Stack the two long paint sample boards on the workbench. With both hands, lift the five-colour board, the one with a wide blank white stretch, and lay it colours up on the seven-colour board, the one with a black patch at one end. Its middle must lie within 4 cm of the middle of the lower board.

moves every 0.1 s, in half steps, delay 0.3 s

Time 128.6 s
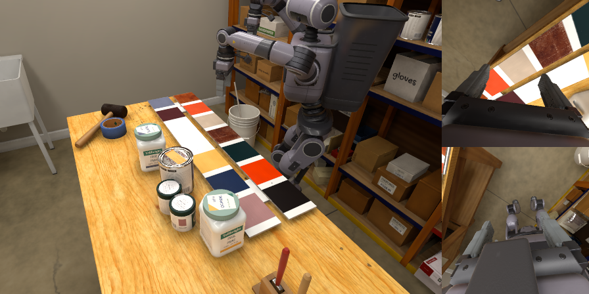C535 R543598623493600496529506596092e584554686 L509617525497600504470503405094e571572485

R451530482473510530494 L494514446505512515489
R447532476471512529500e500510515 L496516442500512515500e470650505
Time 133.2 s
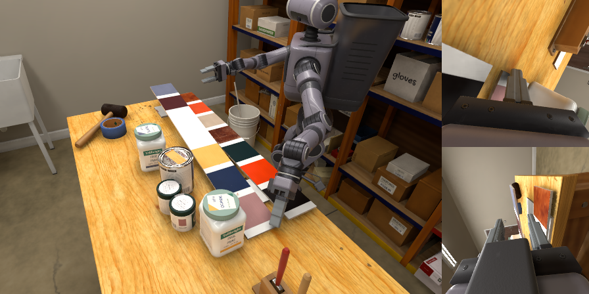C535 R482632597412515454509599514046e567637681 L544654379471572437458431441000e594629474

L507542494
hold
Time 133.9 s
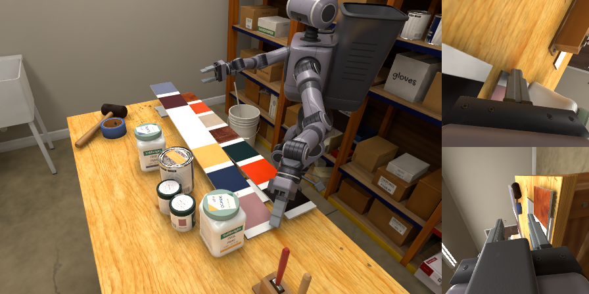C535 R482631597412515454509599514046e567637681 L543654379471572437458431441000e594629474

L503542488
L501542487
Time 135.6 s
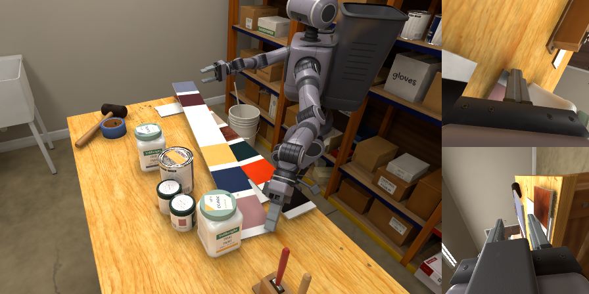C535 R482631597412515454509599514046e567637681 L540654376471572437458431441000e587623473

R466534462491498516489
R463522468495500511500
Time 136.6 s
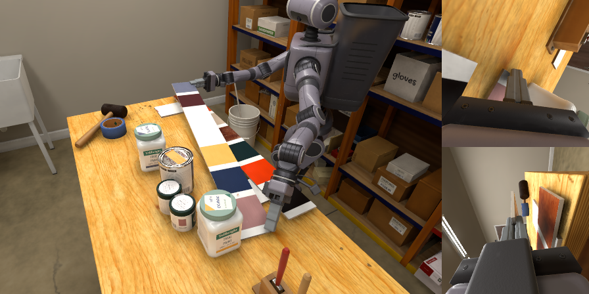C535 R468638587412499452495600507006e569644660 L540654376471572437458431441000e587623473

R496502494
L508538497
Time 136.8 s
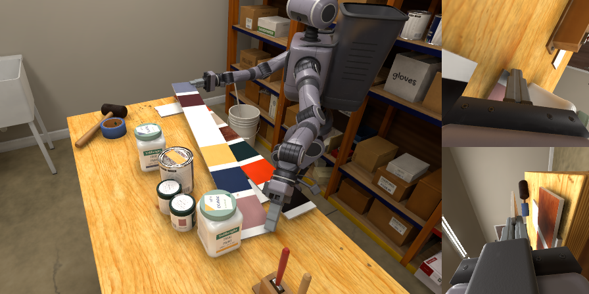C535 R467638587412499452495600507006e569644660 L540654376471572437458431441000e587623473

L507512503
R498500495 L511482511506498496515
R507488499503502493500 L518458518500504500500
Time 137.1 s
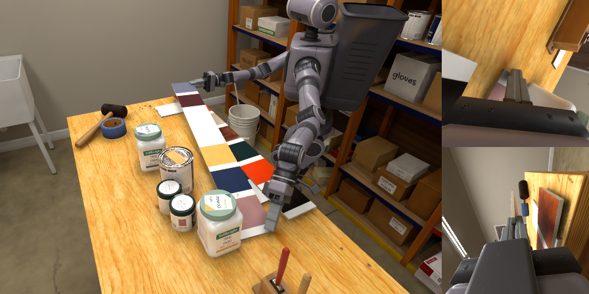C535 R467638587412499452495600507007e569644660 L540654376471572437458431441000e587623473

R515478506506504485500e473454539 L520440521493512506524
R517476507506504479500 L520454519491516507500
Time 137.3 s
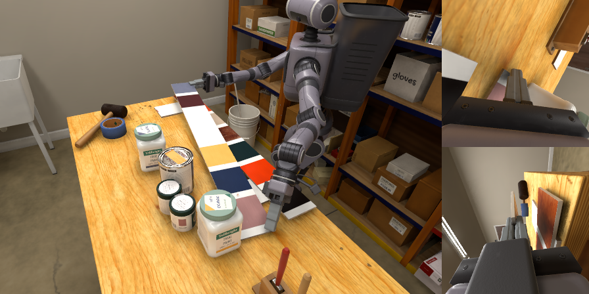C535 R466639587412500452496600507007e569644660 L540654376472574439458433439000e588623473

R516476504509504473500 L514468514488520508511
R514476502509504473500 L510476513485522509500
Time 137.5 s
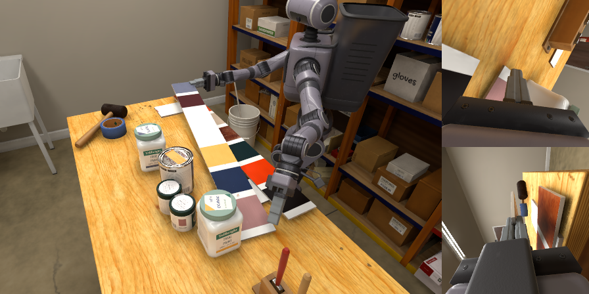C535 R468637586412504453500600509007e568643662 L542648378469573438457432441003e591625473

R513478501507504477500 L505480513485522509505
R511480500506504479500 L502486512485520509500
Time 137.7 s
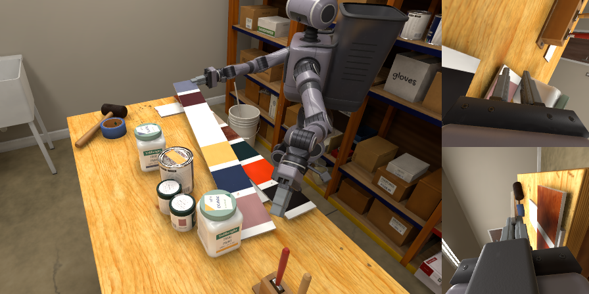C535 R470635587412513455509599512007e565637667 L544643380463569438455428447030e596628474

R510478497507504477500 L500492511485520509503
R510476497507504477500e489446489 L498496510487522510500
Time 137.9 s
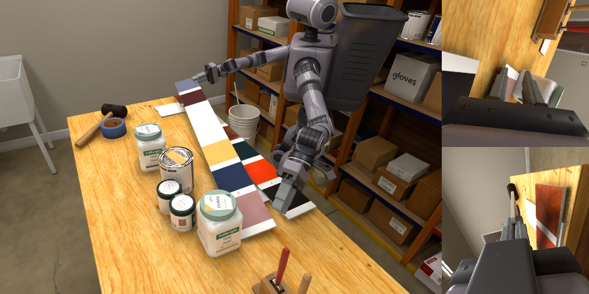C535 R471633587413524457519597515007e562630668 L545641381455564437454424455035e599632475

R510474496508504475500 L493498506487520510500
R508478497506504479500 L490504504491514507500
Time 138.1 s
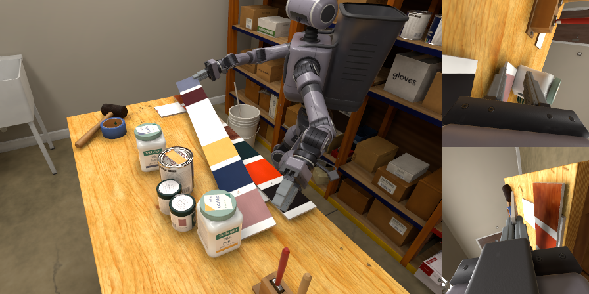C535 R472631587415533459528594518007e561625668 L545639383448559437453420463038e602635476

R504484495503502486500 L488510502494510504500
R501490498501502492500 L491508501
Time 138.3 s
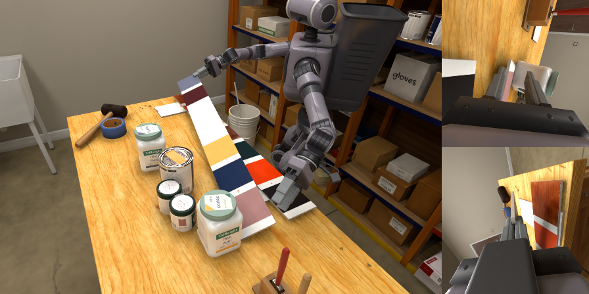C535 R473628587417542462537591520007e560619667 L545639384441553439454416471038e604637478

hold
L500500500
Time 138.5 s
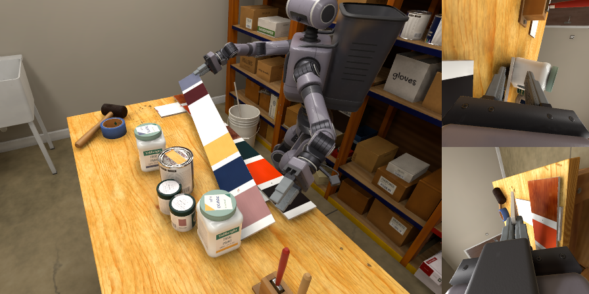C535 R474626587420549464544587522007e559614665 L544639384437550440454414476038e604639478

R502500501497500501500
hold
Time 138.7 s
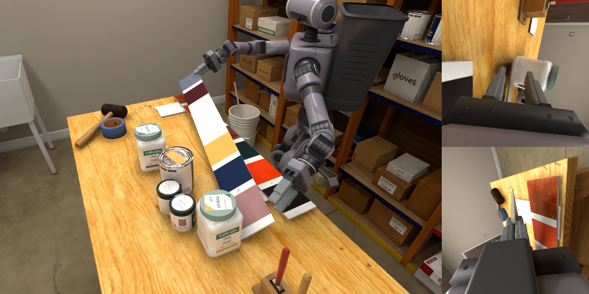C535 R474625587422551465546586523007e559612663 L543640384436549441455414478038e604640479

R500500500
L498504499500500500496
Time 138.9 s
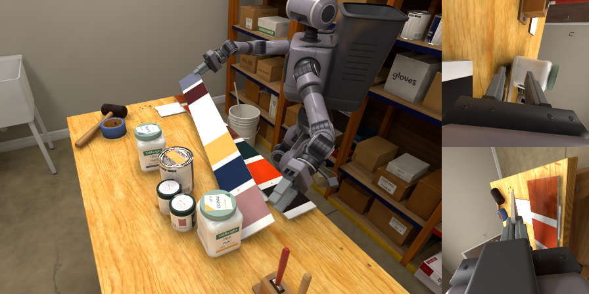C535 R474625587421551465546586523007e559612663 L543640384436549441455414478038e604640479

L480518496
L462530493501500498491
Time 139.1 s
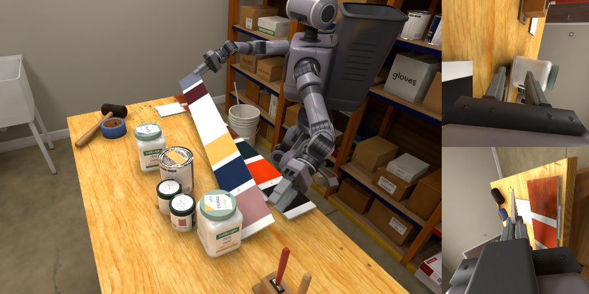C535 R474625587421551465546586522007e559612663 L543640384436549441455414478038e604640479

L464526492
L478514495
